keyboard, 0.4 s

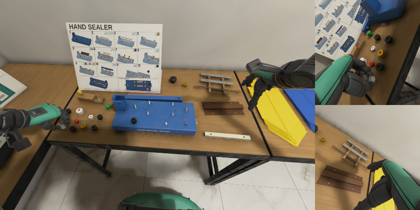R 324 359 325, 0 100 1, 25 -1 97, 96, tips 15 -12 123, 23 106 124, 6 106 125, -10 40 66, -21 39 60. L -392 465 265, -17 98 12, -56 0 -83, 7, tips 14 -35 123, 24 -60 126, 6 -55 124, -10 -40 63, -21 -39 56. Base. Head 4 43. Camera 494, -1 79 62, 100 1 0

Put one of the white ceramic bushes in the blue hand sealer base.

L> r6 x7 thumb 1 0 0 index 0 2 -1 ring 0 0 -2 little -1 0 -2
